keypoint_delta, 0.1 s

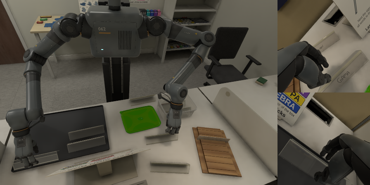R -463 772 327, 1 100 -1, 29 -1 -96, 42, tips 17 17 124, 26 76 125, 6 76 124, -13 40 66. L 212 695 478, -3 99 16, 0 -16 99, 16, tips 17 -31 124, 25 -63 124, 6 -63 125, -14 -63 121. Base. Camera 814, 5 68 73, 100 -7 0

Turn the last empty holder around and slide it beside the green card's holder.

R500500500i500500500m500499500r500500500 L555499503503502496501500486t500499500i500500500m500500500r500500500 B500500500
